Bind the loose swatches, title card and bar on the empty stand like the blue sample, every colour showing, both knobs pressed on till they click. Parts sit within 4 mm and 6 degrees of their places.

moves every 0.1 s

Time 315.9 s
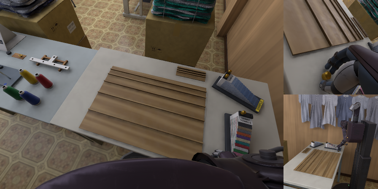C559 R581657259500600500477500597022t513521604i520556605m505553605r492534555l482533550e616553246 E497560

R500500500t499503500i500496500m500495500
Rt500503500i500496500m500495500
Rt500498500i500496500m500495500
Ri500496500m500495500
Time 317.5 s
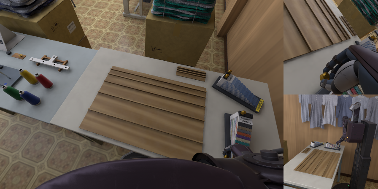C559 R588642265500600500489500599007t513523604i520545605m504539605r492534551l483533547e616538241 E497560

R533470533500517501500t500512497r500500498l500500498
R535476536500518501500
R536480537500519500500m500496498r500500498l500500498
R537483538500519500500
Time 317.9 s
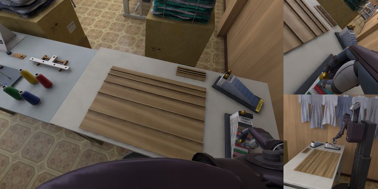C559 R602633279499600499514501599007t513523604i520545605m505539605r492533549l482533545e613527237 E497560

R537486538500519500500t500514496i498491496
R537489538500519500500t500515496i498490496m499495497r499501499l500501499
R536493536500519500500t500517495m499494496
R536496536500518500500t500518495i497490496l500501499
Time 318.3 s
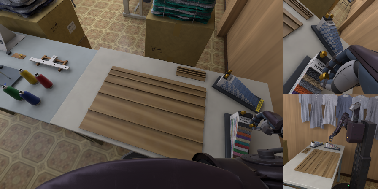C559 R617629293497600500538501592006t512523604i521545605m504539605r491534548l482534544e613525241 E497560

R531499532500516499500t501518494m500494496r500501499l500501499
R523504524500512499500i497489495
R514505515500508499500
hold
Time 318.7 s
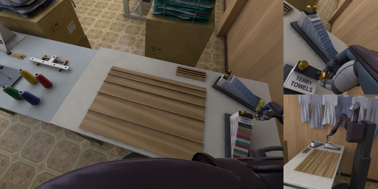C560 R626630302497600500552502585007t512523604i520545605m506539605r492535547l482535543e614528248 E497560

Rt500514496i498490496m499496498r500501499
Rt500512497i498491497m499497499
R499500500
R499500501m499496498
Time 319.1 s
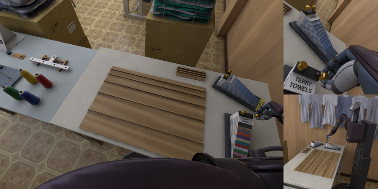C559 R626630302498600500552501585007t512523604i520545606m505540606r492536547l482535543e614528249 E497560

R497500504501500499500
R496500508502500497500
R496501508
R497502505501500499500
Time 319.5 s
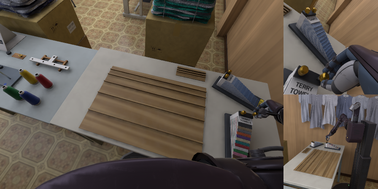C559 R625630305500600502552498585007t511523604i520545606m505540606r492536547l482535543e614529249 E497560

R498503503501500499500
R498504501
R499505500
R499505500
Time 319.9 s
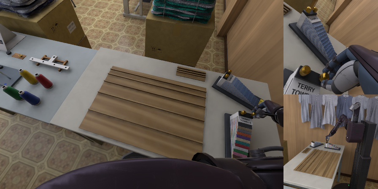C559 R625632305501600502552497585007t511523604i520545606m505540606r492536547l482535543e615531249 E497560

Rt502513497
hold
hold
hold
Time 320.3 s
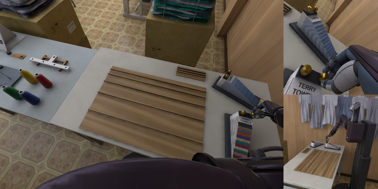C559 R625633305501600502552497585007t511523604i520545606m505540606r492536547l482535543e615532249 E497560

R499502500t503516495i497490495m500495497
R499505500t504524491i496486493m499491494r500500501
R500506500t504526490i496485492
R499507500t504529488i497484492m498490494
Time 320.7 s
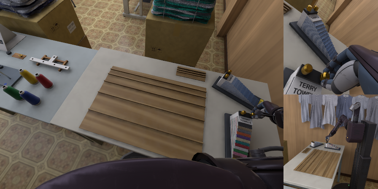C559 R625634305501600503552497585005t512524604i520545605m505537603r492536547l482535543e615533250 E497560

R500508501t505532486i496481491m499491495r500501500
R500509501t506533483i495479488
R499507501i495478488m500498499
Rt507531485i495480489m499492494
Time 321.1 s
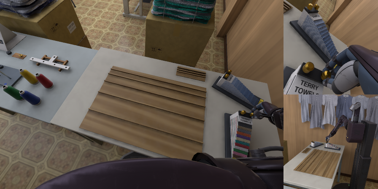C559 R626635305501600503552497585000t510527603i520545605m504532601r492536547l482535543e616535250 E497560

hold
hold
hold
R500503502
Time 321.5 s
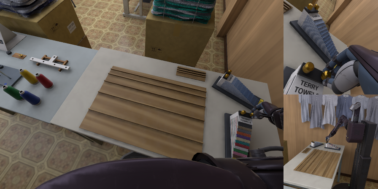C559 R626635305501600503552497585000t510526603i520545605m504531601r492536547l482535543e616535250 E497560

R500500502
R499498502
R499497502t508531485i495479488
R499497502
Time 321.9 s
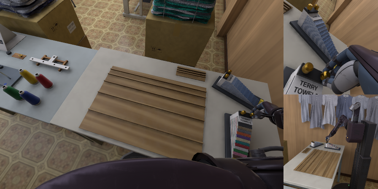C559 R625635305501600502552498585000t511526603i520545605m504531601r492536547l482535543e615534249 E497560

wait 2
R499499502t504517494i497489495m500497497
R499500502t499500500i500499500m500499500
Rt500498500i500502500m500502500
Rt500496500i500504500m500505501
Rt501492500i501513501m500517503r500500501l500500501
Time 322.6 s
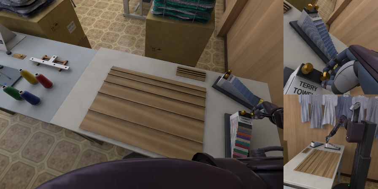C559 R625635305501600502552497585005t510522604i520547606m504532600r492536547l482535543e615534249 E497560

R499498501t502480500i500519500m500535506r500498505l501497503
R498488500t502479500i500521499m501540502r500499503l500499503
R498474500t501490500i499513499m501525501r500498505l501498503
R498459499t501501500m501509500r500499504l500500504
